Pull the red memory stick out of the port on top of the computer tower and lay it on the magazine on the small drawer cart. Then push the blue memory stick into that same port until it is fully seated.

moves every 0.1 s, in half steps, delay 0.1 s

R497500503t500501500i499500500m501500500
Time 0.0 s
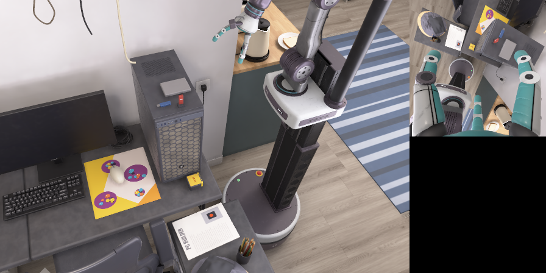C552 R529679488463592486472504596119t500431623i559534623m441534623e601642517

R489508505500504498500t500512500i490494500m510494500
R475522508498512498500
R456540514495522497500t500511500i491495500m509495500
R439556520493530495500t500507499i491495499m509495499
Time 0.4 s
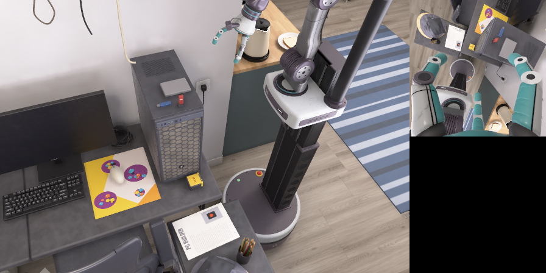C552 R526682489463592487478505597103t500442624i550529624m450529624e599642516

R426568525493536495500t500506500i491495500m509495500
R420574526493538495500t500505500i491495500m509495500
R416576527491538496500t500505500i490494500m510494500
R416576529491538496500t500506500i490494500m510494500
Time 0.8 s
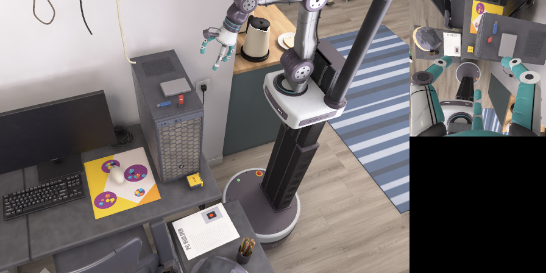C552 R512695493464593491502511599084t500449623i541524623m459524623e589642513

R418578529493536495500t500507500i490494500m510494500
R420578528493534495500t500508500i490494500m510494500
R422580526492534492500t500508500i489494500m511494500
R428580525493534487500t500508500i490494500m510494500
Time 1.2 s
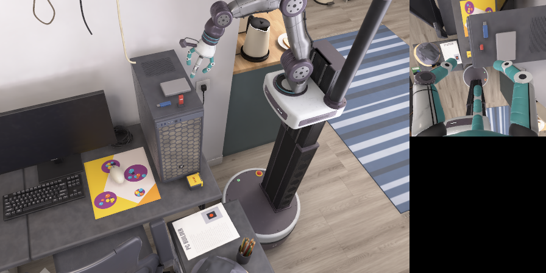C552 R494713498467594495530516594057t500459623i528516624m472516624e568648510

R437578518496532480500t500512500i495497500m505497500
R449574511499528476500t500512500i496498500m504498500
R462570506500524471500t500512500
R472564502501520469500t500507498i488493496m512493496
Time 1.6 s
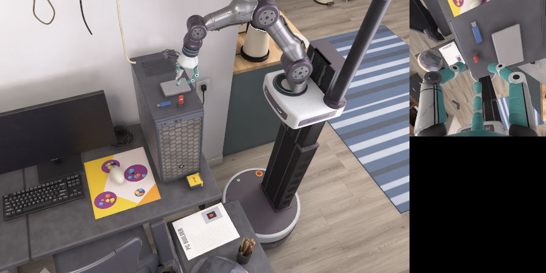C552 R484728500483599498551510586039t500472623i522513623m478513623e549660508

R480552501502518473500t500504500i499499500m501499500
R486540501501514479500
R492524502501508487500
hold
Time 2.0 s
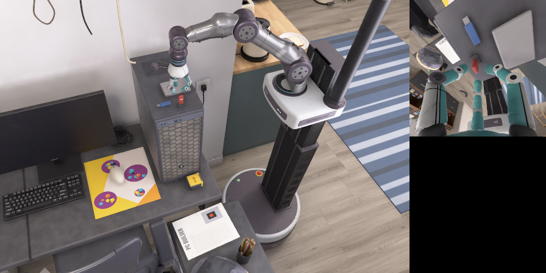C552 R481737500499600500559501580032t500476623i519511623m481511623e539670507

hold
R503498503500500500500
hold
R500500502
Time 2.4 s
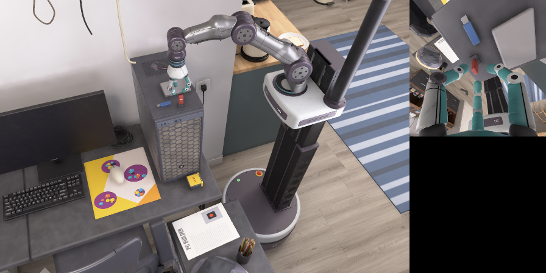C552 R481737500500600500560500580034t500476623i520512623m480512623e537672507

hold
hold
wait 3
R503498503
R503498505
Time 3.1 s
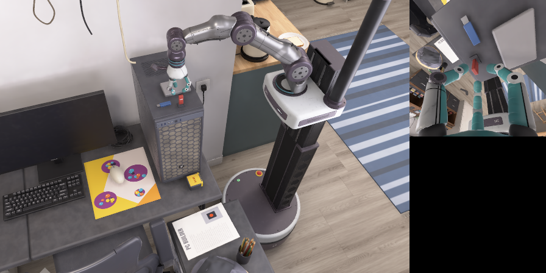C552 R481737500500600500560500580034t500476623i520512623m480512623e537672507

hold
hold
R503500503
R509510502500504500500
R515524503500508500500
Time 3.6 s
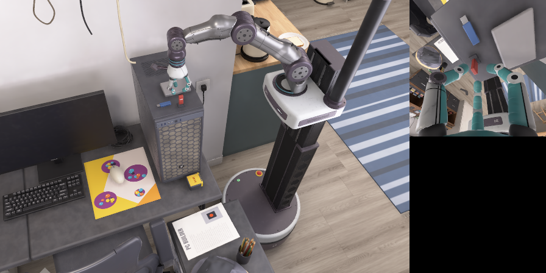C552 R481737500500600500560500580034t500476623i520512623m480512623e537672507

R515532503
R509534502500504500500
R505536503
R502534502
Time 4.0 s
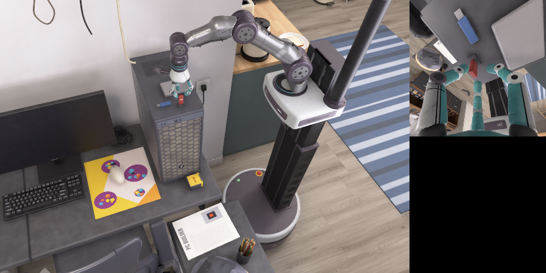C552 R483743500500600500563500578034t500476623i520512623m480512623e538671507

R500520502
hold
hold
hold
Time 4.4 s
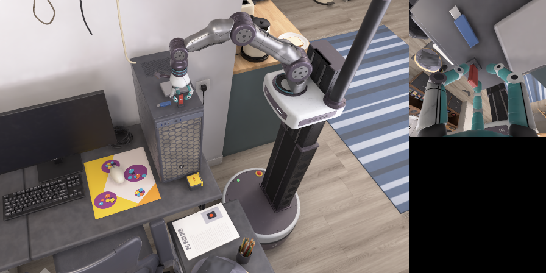C552 R483748500500600500563500577034t500476623i520512623m480512623e537673507

Rt500506500i495497500m505497500
hold
Rt500506500
Rt500506500i495497500m505497500
Rt500503499i496497498m504497498
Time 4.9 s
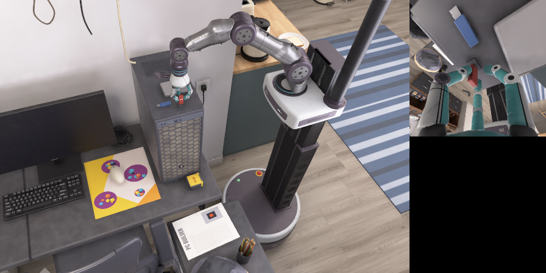C552 R483748500500600500563500577023t500482623i516509623m484509623e537673507

Rt500505498i493496497m507496497
hold
Rt500506498i495497498m506496498
hold
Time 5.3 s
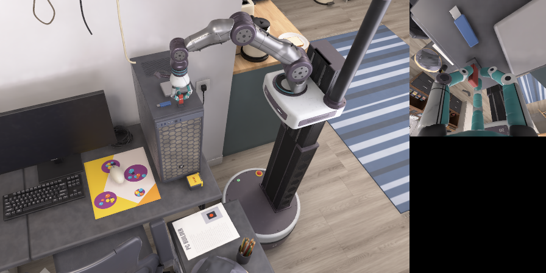C552 R483748500500600500563500577015t500484623i510506621m486508623e537673507

hold
hold
R503482503
R502466502
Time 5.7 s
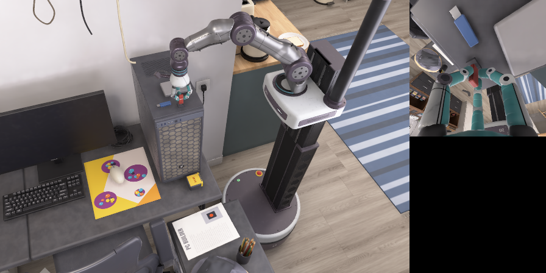C552 R483748500500600500563500577013t500485623i508504620m486508623e537673507

R505454495498494502500
R507454486499486504500
R515466474500476508500
R518480463498468511500
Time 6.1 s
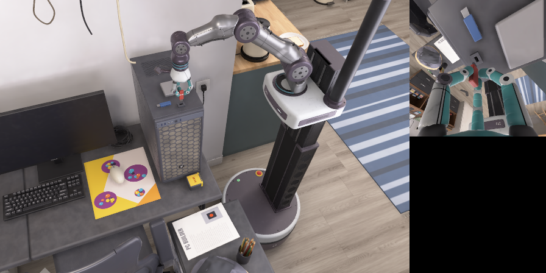C552 R483739498498600500558501581013t500485623i508504620m486508623e539670506

R521492456499464513500
R518498455499462513500
R520500454499462513500
R520502454499462515500
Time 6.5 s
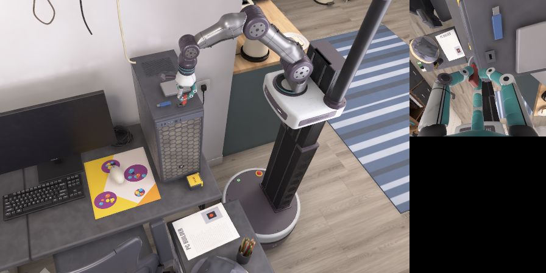C552 R487738488489599497533506594013t500485623i507504620m486508623e546663502

R520502454499462515500
R520504452499462513500
R520506452501462512500
R522510452501464514500
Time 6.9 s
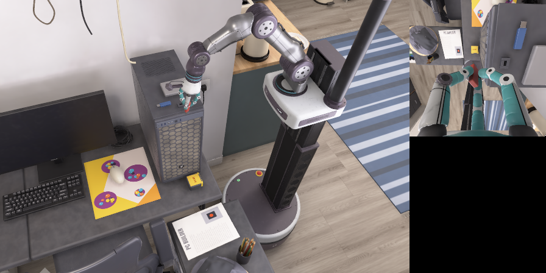C552 R490739479481598494509508599013t500485623i507504620m486508624e550660500

R522514452499464515500
R522516452501462514500
R522520450501462514500
R522524450501462514500
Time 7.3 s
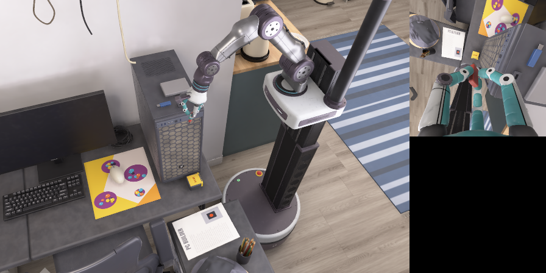C552 R494742469474596489482507598013t500485623i507504620m486508624e554658496

R522532450501462514500
R522538450501462514500t500504498m507496496
R523548448501462514500
R523558446501464514500
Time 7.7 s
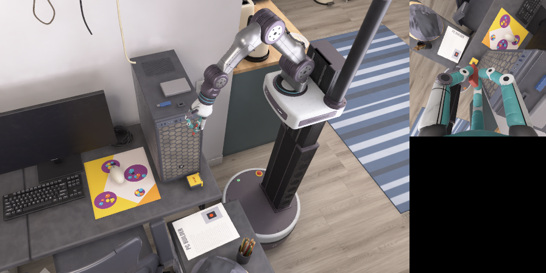C552 R497749459469593482456502590013t500485623i507504620m486508623e555660491

R523572446503464512500
R521584446503464512500
R519594449503466512500
R520600452502468510500
